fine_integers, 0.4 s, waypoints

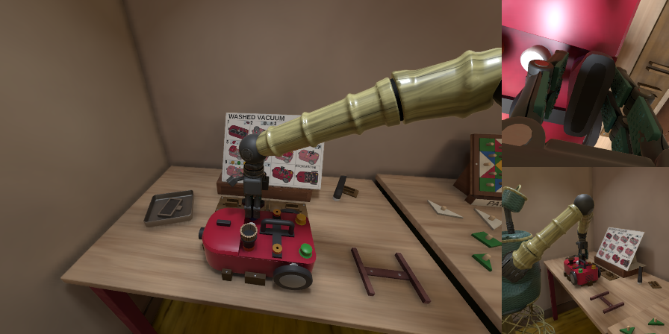R 580 174 170, 1 0 -100, 98 20 1, 49. Base. Camera 135 29 625, 81 28 -52, 33 -94 0
57953,17372,17044,19798,24312,25,4874,0,0,0

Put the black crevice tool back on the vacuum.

58830,16091,23033,19807,24309,32,3660,14,4,1
